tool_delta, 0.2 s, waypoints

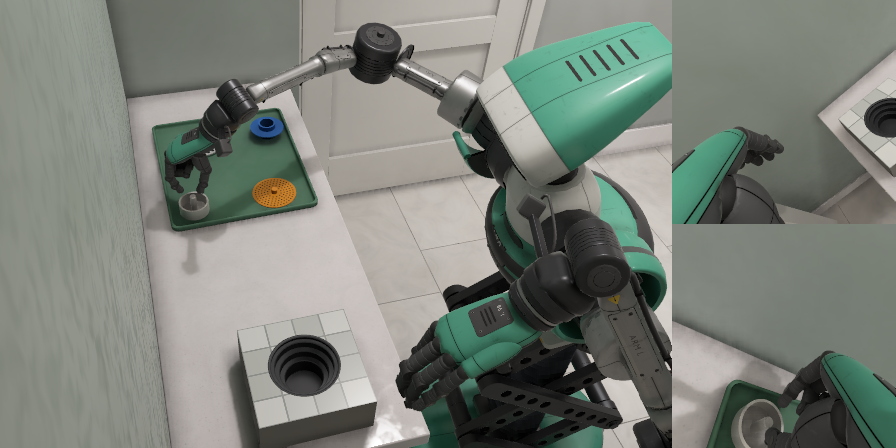R -249 949 1030, 0 100 -1, -100 0 -3, 12, tips 15 28 124, 15 66 125, 6 44 75, -10 40 66, -21 39 60. L 164 689 449, 0 100 0, 98 0 19, 96, tips 15 12 123, 21 -106 124, 4 -106 125, -13 -107 122, -28 -104 102. Base. Camera 1014, 3 71 70, 100 -4 0

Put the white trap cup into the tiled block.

R501498511500500500494t500506500i500496500m501500500r500500500l500500499 L500500500 B500500500
